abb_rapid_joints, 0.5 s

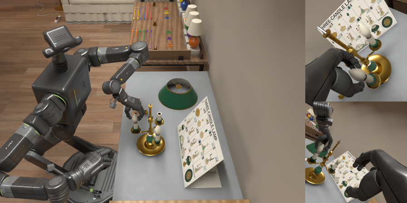R joints 119 112 -105 112 153 -62 -70, 332 -374 339, 35 54 -76, 41 64 65, 49, tips 15 15 124, 24 79 125, 6 78 125, -10 40 66, -22 39 60. L joints 103 11 -94 122 63 -101 117, 370 -26 238, 0 -1 -100, -99 -13 0, 32, tips 15 -23 124, 24 -70 125, 6 -71 125, -10 -42 59, -22 -41 53. Torso joints 259. Base. Camera 612 -890 1197, -12 72 -69, 99 16 0
T_ROB_R: MoveAbsJ [118.9,112.2,-105.1,111.6,153.1,-61.5,-69.9], vmax, fine, tool0;
T_ROB_R: g_MoveTo 48.9;
T_ROB_R: Set_thumb [15.0,14.8,124.0];
T_ROB_R: Set_index [23.6,78.9,125.1];
T_ROB_R: Set_middle [6.3,78.5,125.3];
T_ROB_R: Set_ring [-9.9,40.0,65.6];
T_ROB_R: Set_little [-21.6,38.8,59.6];
T_ROB_L: MoveAbsJ [102.5,11.4,-93.6,122.4,63.3,-100.6,116.7], vmax, fine, tool0;
T_ROB_L: g_MoveTo 32.2;
T_ROB_L: Set_thumb [14.7,-23.4,124.0];
T_ROB_L: Set_index [24.1,-70.0,125.3];
T_ROB_L: Set_middle [6.3,-71.2,125.5];
T_ROB_L: Set_ring [-10.3,-41.6,58.8];
T_ROB_L: Set_little [-22.0,-40.8,53.2];
Set_torso [259.0];
Set_base [0.0,0.0,0.0];

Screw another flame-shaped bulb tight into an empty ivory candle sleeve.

T_ROB_R: MoveAbsJ [118.9,112.2,-105.0,111.7,153.1,-61.5,-69.8], vmax, fine, tool0;
T_ROB_R: Set_thumb [15.1,15.0,124.0];
T_ROB_R: Set_index [23.5,78.5,125.1];
T_ROB_R: Set_middle [6.3,78.2,125.2];
T_ROB_R: Set_ring [-9.9,40.0,65.7];
T_ROB_R: Set_little [-21.4,38.8,59.6];
T_ROB_L: MoveAbsJ [105.9,8.1,-96.0,119.5,68.5,-102.7,125.8], vmax, fine, tool0;
T_ROB_L: g_MoveTo 33.3;
T_ROB_L: Set_thumb [14.7,-22.4,124.0];
T_ROB_L: Set_index [24.1,-71.0,125.2];
T_ROB_L: Set_middle [6.3,-70.3,125.5];
T_ROB_L: Set_ring [-10.2,-41.4,64.6];
T_ROB_L: Set_little [-20.6,-38.3,58.4];
Set_base [0.1,0.0,0.0];
